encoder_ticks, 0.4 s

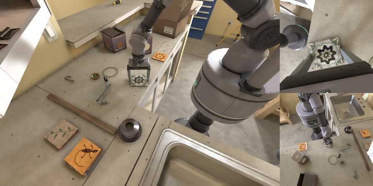R joints -17 53 98 -9 34 70, 491 145 934, 0 0 -100, 88 48 0, 101. Torso joints 272. Camera 218 650 1472, 30 -58 -76, -88 -47 0
1849,2649,3159,1947,2439,2843,101,272

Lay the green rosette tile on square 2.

1857,2596,3188,1940,2467,2827,91,272
